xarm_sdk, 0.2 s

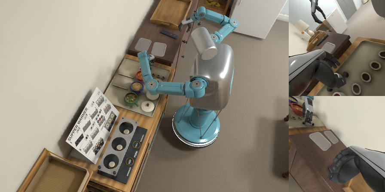R 355 -438 178, 0 0 -100, 99 16 0, 37, tips 15 21 124, 24 73 125, 7 73 125. L 530 -52 60, -1 0 -100, 17 99 0, 44, tips 15 -18 124, 24 -76 126, 7 -77 126. Base. Camera 165 1256 1579, 17 -54 -82, -94 -33 3
right.set_servo_cartesian([355.1, -438.0, 177.9, 179.9, 0.1, 99.5])
right.set_gripper_position(329)
right.move_thumb(15.3, 20.7, 124.2)
right.move_index(24.0, 72.8, 125.0)
right.move_middle(6.8, 73.0, 125.1)
left.set_servo_cartesian([530.0, -51.7, 60.4, -180.0, -0.4, 170.1])
left.set_gripper_position(389)
left.move_thumb(15.0, -17.6, 124.4)
left.move_index(24.1, -76.3, 125.8)
left.move_middle(6.5, -76.8, 125.5)
base.move(0.0, 0.0, 0.0)

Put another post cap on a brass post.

right.set_servo_cartesian([355.1, -438.1, 177.8, 179.9, 0.1, 99.5])
right.set_gripper_position(331)
right.move_thumb(15.4, 20.5, 124.2)
right.move_index(24.0, 73.0, 125.1)
left.set_servo_cartesian([529.3, -51.0, 56.9, -180.0, -0.3, 170.2])
left.set_gripper_position(287)
left.move_thumb(15.0, -24.6, 124.4)
left.move_index(24.1, -70.3, 125.8)
left.move_middle(6.5, -70.8, 125.5)
base.move(0.0, 0.2, 0.0)
